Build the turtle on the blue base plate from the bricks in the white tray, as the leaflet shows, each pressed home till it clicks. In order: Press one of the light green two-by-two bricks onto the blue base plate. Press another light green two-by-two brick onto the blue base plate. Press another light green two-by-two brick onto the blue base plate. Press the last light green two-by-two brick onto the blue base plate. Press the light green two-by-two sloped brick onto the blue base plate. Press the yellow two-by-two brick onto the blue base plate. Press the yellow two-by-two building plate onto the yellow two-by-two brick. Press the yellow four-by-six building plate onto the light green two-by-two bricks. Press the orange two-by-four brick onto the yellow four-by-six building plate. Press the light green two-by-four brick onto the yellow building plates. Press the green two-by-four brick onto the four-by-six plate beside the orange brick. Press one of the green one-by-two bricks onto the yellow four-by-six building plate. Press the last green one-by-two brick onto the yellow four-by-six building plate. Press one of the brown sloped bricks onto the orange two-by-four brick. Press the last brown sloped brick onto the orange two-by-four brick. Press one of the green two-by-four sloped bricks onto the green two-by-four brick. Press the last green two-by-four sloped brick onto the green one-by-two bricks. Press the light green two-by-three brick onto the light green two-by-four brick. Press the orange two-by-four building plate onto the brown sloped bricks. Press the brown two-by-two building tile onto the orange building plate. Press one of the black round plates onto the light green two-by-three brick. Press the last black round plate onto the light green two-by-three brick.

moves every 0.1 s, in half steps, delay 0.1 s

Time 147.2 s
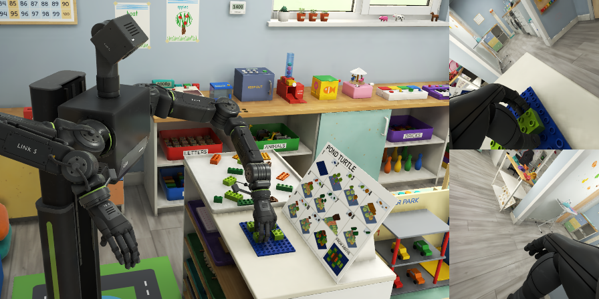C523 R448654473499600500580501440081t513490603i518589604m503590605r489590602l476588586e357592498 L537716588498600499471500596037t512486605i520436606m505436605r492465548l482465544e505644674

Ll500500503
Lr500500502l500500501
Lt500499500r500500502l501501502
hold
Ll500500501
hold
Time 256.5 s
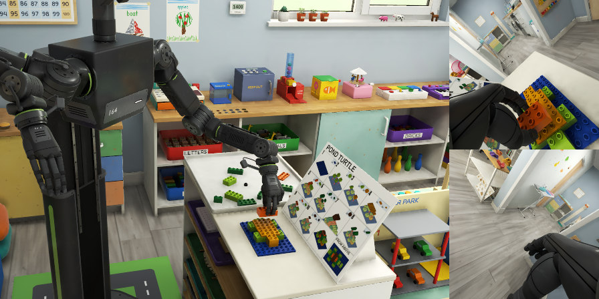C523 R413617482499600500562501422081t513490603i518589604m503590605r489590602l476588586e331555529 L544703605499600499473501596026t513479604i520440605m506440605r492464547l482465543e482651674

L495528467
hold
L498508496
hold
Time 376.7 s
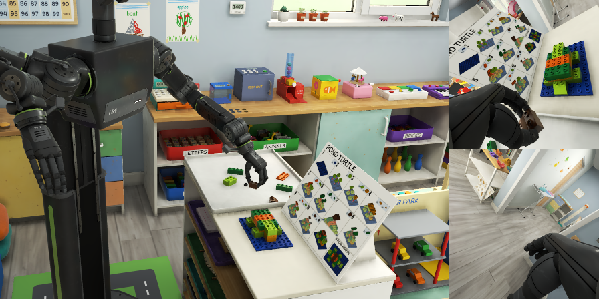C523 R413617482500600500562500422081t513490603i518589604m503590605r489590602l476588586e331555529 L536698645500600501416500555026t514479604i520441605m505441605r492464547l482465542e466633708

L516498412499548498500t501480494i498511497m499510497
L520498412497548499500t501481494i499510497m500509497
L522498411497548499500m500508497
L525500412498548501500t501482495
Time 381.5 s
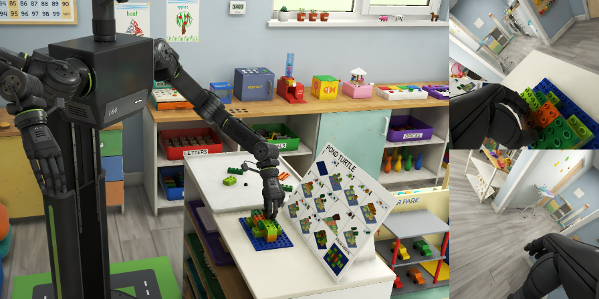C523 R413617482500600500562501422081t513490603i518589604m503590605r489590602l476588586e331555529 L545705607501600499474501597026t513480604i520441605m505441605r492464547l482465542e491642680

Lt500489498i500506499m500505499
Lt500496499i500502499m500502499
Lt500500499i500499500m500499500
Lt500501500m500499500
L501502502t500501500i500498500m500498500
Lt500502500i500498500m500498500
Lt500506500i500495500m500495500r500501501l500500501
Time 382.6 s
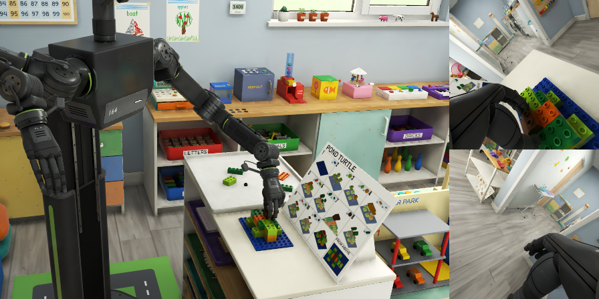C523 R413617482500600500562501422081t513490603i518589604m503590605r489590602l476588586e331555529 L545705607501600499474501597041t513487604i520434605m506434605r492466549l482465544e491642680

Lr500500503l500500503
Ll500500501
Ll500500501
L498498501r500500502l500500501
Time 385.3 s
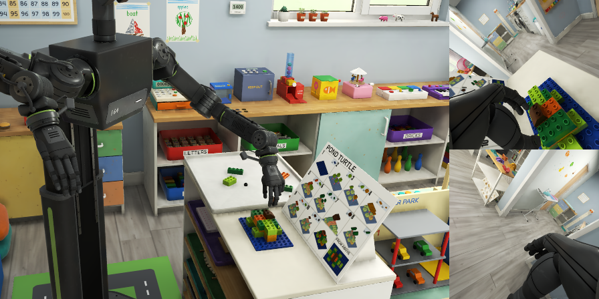C523 R422617481500600500568500427081t513490603i518589604m503590605r489590602l476588586e338555522 L545697615501600499467501594041t513488604i520434605m506434605r492466555l482467549e487639688

B506488570
B507487575
B507487575
B507487572
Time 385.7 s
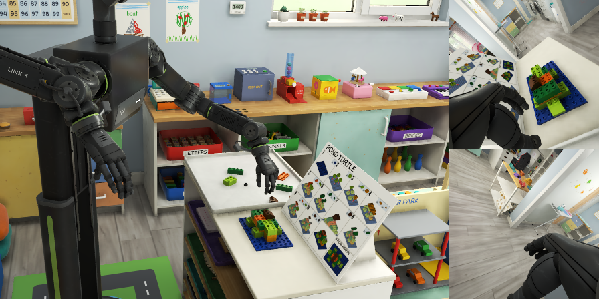C523 R448617481499600500581501442081t513490603i518589604m503590605r489590602l476588586e357555505 L542697638501600500449501586041t513488604i520434605m506434605r492466555l482467549e470639697

B506489565
B505490557
B504492545
B502494532
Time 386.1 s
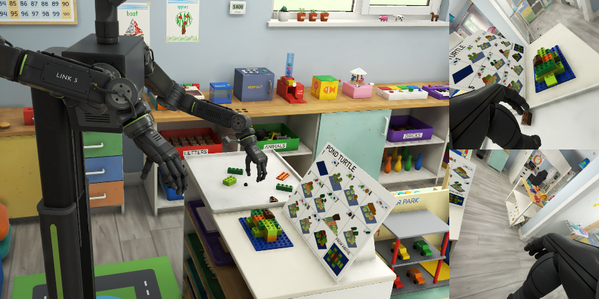C523 R471617486499600500590501457081t513490603i518589604m503590605r489590602l476588586e379555492 L536697656501600500435501576041t513488604i520434605m506434605r492466555l482467549e452639702

B501497516
hold
hold
hold
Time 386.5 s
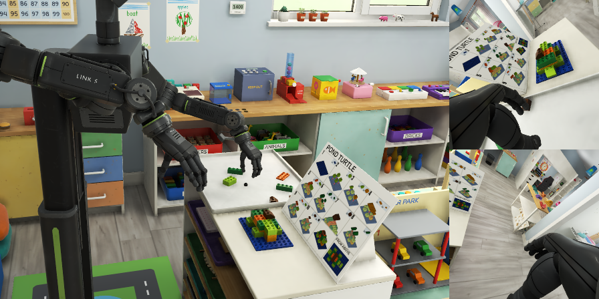C523 R480617489499600500593501464081t513490603i518589604m503590605r489590602l476588586e386555489 L531697664501600500429501570041t513488604i520434605m506434605r492466555l482467549e447639703

hold
hold
Lt505497501i500496500m500499500
Lt527483498i501480498m500490501r500503506l501501502
Lt542464487i502463490m499471501r498492530l500500514
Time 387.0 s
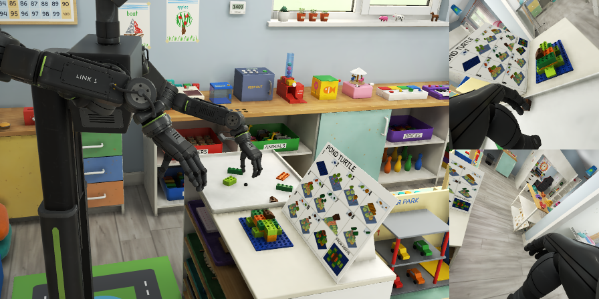C523 R480617489499600500593501464081t513490603i518589604m503590605r489590602l476588586e386555489 L531697664501600500429501570041t513488604i520434605m506434605r492466555l482467549e447639703

Lt539449472i502458482m499453492r495456545l493479535
Lt513444462i501469482m498454483r494418524l485442529
Lt492456468m499472485r495421496l482435509
Lt489477483i500493493m499488491r499461487l489458493
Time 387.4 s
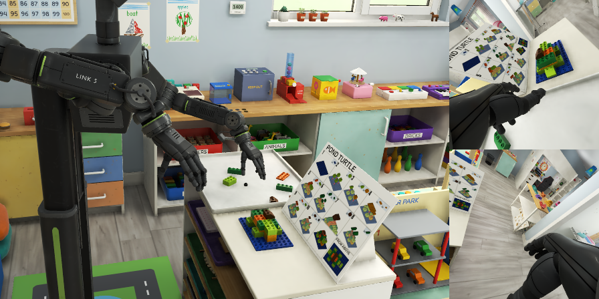C523 R480617489499600500593501464081t513490603i518589604m503590605r489590602l476588586e386555489 L531697664501600500429501570037t561438580i522388590m505387600r487426602l476447586e447639703

Lt495494496i499500500m500495495r500491493
Lt497507506i494519515m499518511r501506504l500498498
Lt493519511i492549523m499559512r502540512l502515506
Lt483530509i494568517m501582485r505573494l510549503
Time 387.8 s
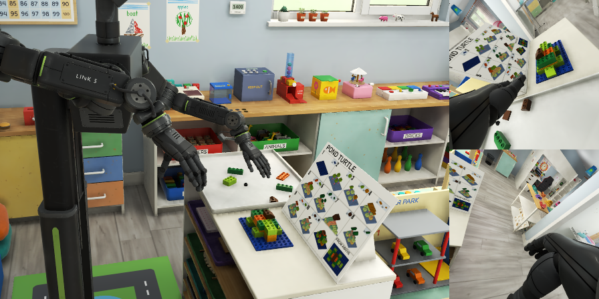C523 R480617489499600500593501464081t513490603i518589604m503590605r489590602l476588586e386555489 L531697664501600500429501570023t551416564i522384586m504376590r486386589l465405579e447639703

Lt474537500i498553506m502564461r505570463l514559481
Lt478529494i500530498m503529461l511543465
Lt485517494i500510498m501506481l507516470
Lt494507497r501501493l503502486
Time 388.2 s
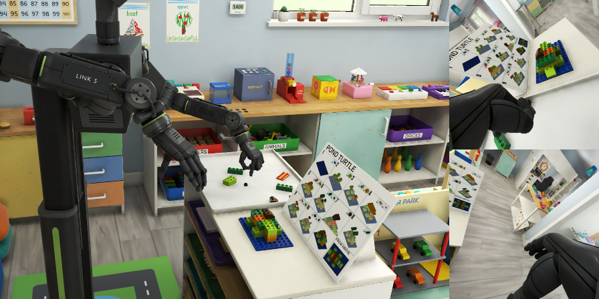C523 R480617489499600500593501464081t513490603i518589604m503590605r489590602l476588586e386555489 L531697664501600500429501570000t526454571i514453607m505462568r491466565l478465565e447639703

Lt497503499i500503499m500500498r501500496
L510504494493498494500t499502499m500500499
L530510484486494486500t498502499i501504499l500500499
L552518473478492479500
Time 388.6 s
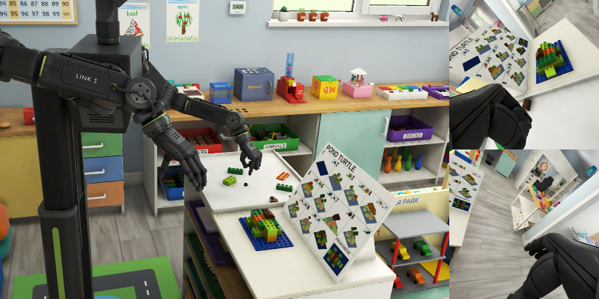C523 R480617489499600500593501464081t513490603i518589604m503590605r489590602l476588586e386555489 L531697664501600500429501570000t520461568i514457605m505463563r492467557l481468551e447639703

L569524463474490474500
L578524458476490473500
L579524455479492476500
L572522460486494482500
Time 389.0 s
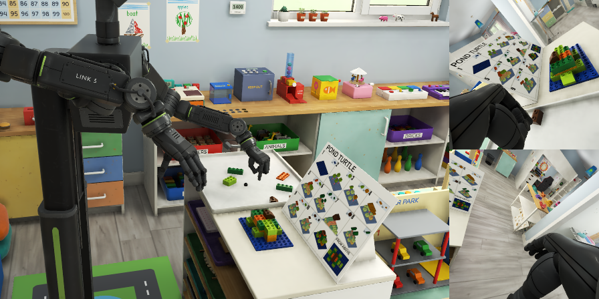C523 R480617489499600500593501464081t513490603i518589604m503590605r489590602l476588586e386555489 L542700658515598486427520565000t518463567i515460605m505463562r492467556l481468550e451644695

L561520464491496489500
L541514475
L524508486
L509504496501498497500
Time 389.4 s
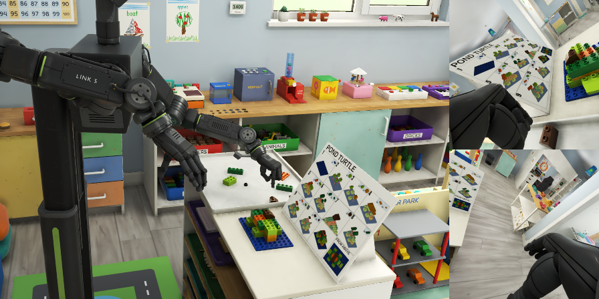C523 R480617489499600500593501464081t513490603i518589604m503590605r489590602l476588586e386555489 L554703651522595480427530562000t518463567i515460605m505463562r492467556l481468550e458647685

hold
L498502501
hold
hold
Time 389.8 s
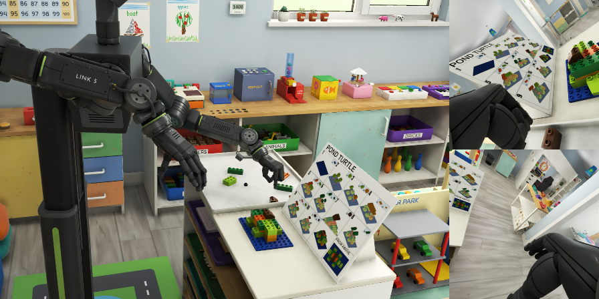C523 R480617489499600500593501464081t513490603i518589604m503590605r489590602l476588586e386555489 L555703651524595480427531561000t518463567i515460605m505463562r492467556l481468550e459647683

L498516501
L499532503
L499542503
L499544503
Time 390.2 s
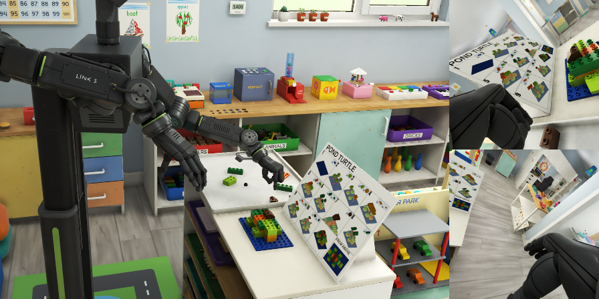C523 R480617489499600500593501464081t513490603i518589604m503590605r489590602l476588586e386555489 L555705651524595480427531561000t518463567i515460605m505463562r492467556l481468550e460648682

L498540501
L498532501
L498524501
L499518503
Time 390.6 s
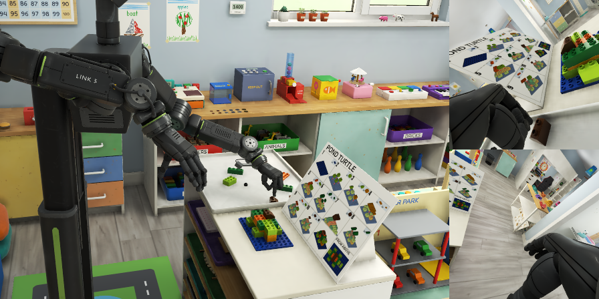C523 R480617489499600500593501464081t513490603i518589604m503590605r489590602l476588586e386555489 L555712651524595480427531561000t518463567i515460605m505463562r492467556l481468550e462649678

L491510506
L484506509
L477504513
L475502512
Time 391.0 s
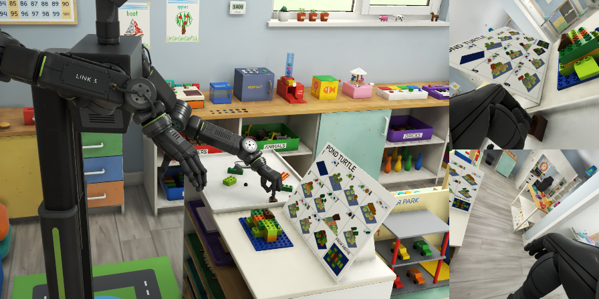C523 R480617489499600500593501464081t513490603i518589604m503590605r489590602l476588586e386555489 L554714651524595480427531561000t518463567i515460605m505463562r492467556l481468550e461649677

L474502515i499500500
L475502512
L482502509
hold
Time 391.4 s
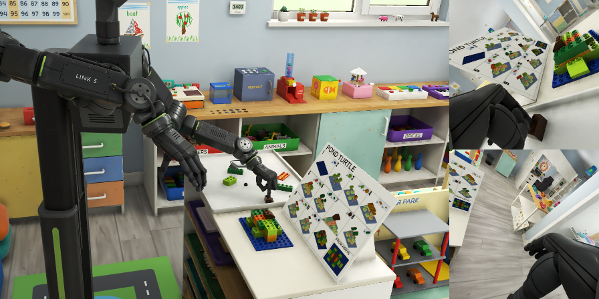C523 R480617489499600500593501464081t513490603i518589604m503590605r489590602l476588586e386555489 L550714653524595480427531561000t518463567i514459605m505463562r492467556l481468550e457650681

L497498503
L499494503
L498480501
L498468501
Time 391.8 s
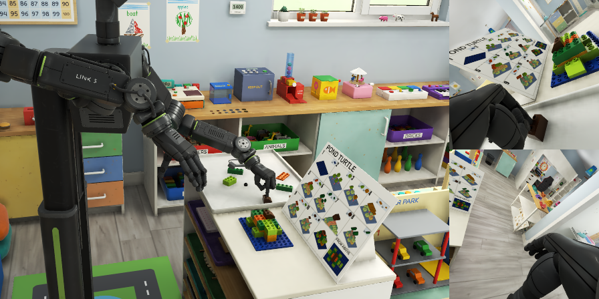C523 R480617489499600500593501464081t513490603i518589604m503590605r489590602l476588586e386555489 L549713654524595480427531561000t518463567i514459605m505463562r492467556l481468550e455651682

L498454501
L498452501
L498464501
hold
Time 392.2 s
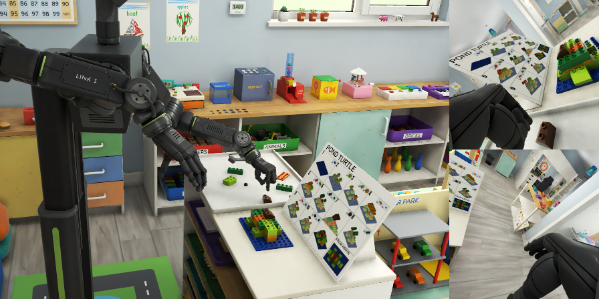C523 R480617489499600500593501464081t513490603i518589604m503590605r489590602l476588586e386555489 L549706654524595481427531561000t518463567i514459605m505463562r492467556l481468550e453649686

hold
L500500500
hold
hold
hold
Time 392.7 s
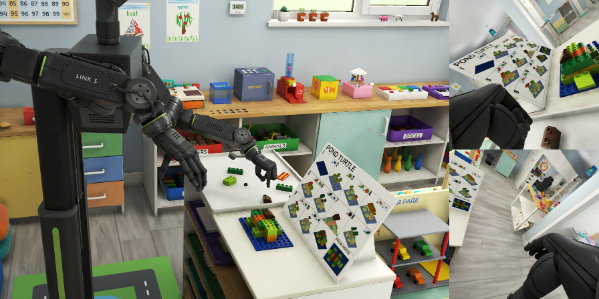C523 R480617489499600500593501464081t513490603i518589604m503590605r489590602l476588586e386555489 L549704654524595480427531561000t518463567i514459605m505463562r492467556l481468550e453649688

hold
Lt499500507i499493502m500500504
Lt498507525i500477504m499497519
Lt496528535i502465502m499477536l501500500
Lt496543528i504462498m500456537
Lt497539513i505472496m501453523
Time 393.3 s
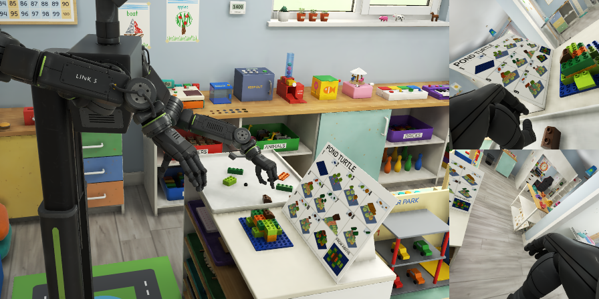C523 R480617489499600500593501464081t513490603i518589604m503590605r489590602l476588586e386555489 L549704654524595480427531561021t515477598i515433608m504453592r492467556l482468550e453649687

Lt498524501i504483496m501470506
Lt499510498m501485500
Lm500494499
hold
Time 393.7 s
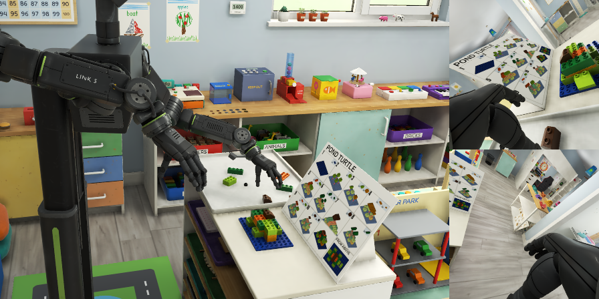C523 R480617489499600500593501464081t513490603i518589604m503590605r489590602l476588586e386555489 L549704654524595480427531561081t513509604i519413605m505412606r492467556l482468550e453649687

L498502501501504502500t500497501i501503500m500504500
L502502499508516503500t500491501i501508500m500510500
L506500498512530504500t500489501i500510500m500512500
L506500500517538504500t500488500i500507499m500512500
L504500498517542506500t500490500i500508499m500512500
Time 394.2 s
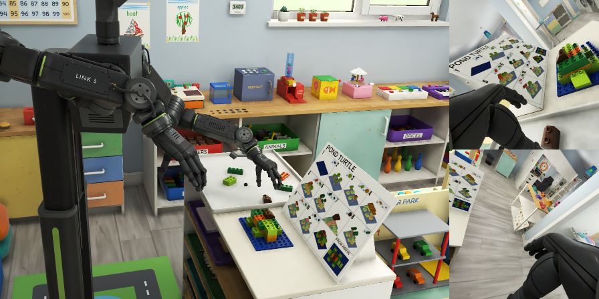C523 R480617489499600500593500464081t513490603i518589604m503590605r489590602l476588586e386555489 L549704654521596482432528568068t513502605i520422606m505420605r492467556l482468550e456647687

L504500498519542505500t500499500i500500499m500501500
L502500499519544503500t501485499i500508500m500507499r500500498l500499499
L502498499519542503500t500497500i500503500m500503500r499499499l500499500
L502500499520542501500t500497500i500504500
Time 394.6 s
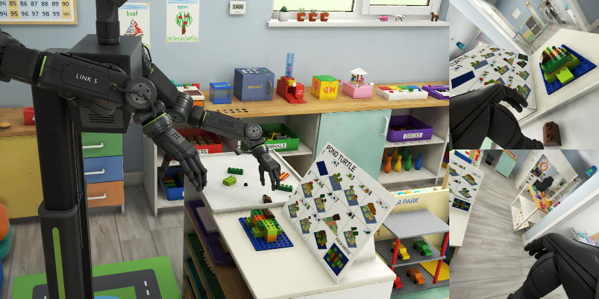C523 R480617489499600500593501464081t513490603i518589604m503590605r489590602l476588586e386555489 L550704653515598488450518585053t513493605i520428605m505428605r492467556l482467550e464644685

L501500497520542501500l500500501
L501500497519542499500
L501500497520542496500
L502500499518538497500
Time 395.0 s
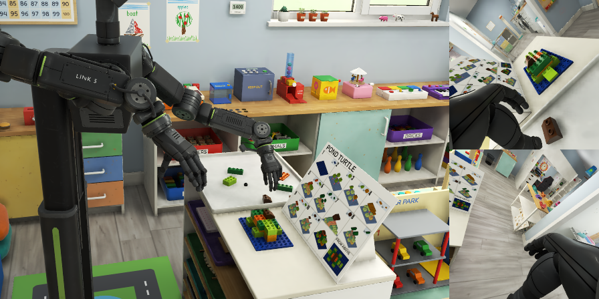C523 R480617489499600500593501464081t513490603i518589604m503590605r489590602l476588586e386555489 L550704653512599496473508596046t513490605i520432605m505431605r491466555l482467550e471640681

L500500500512526497500
hold
hold
hold
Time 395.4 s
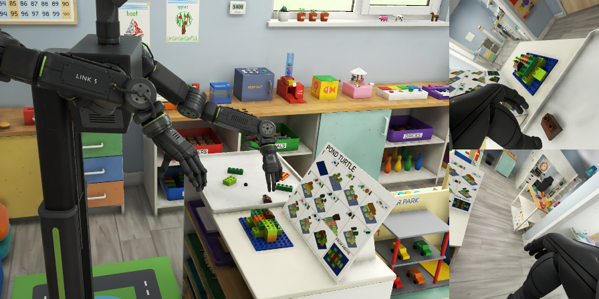C523 R480617489499600500593501464081t513490603i518589604m503590605r489590602l476588586e386555489 L550704653514599501490500599046t513490605i520432605m505431605r491466555l482467550e475637679

L490524502
L483544505
L483558505500502500500
L491556504
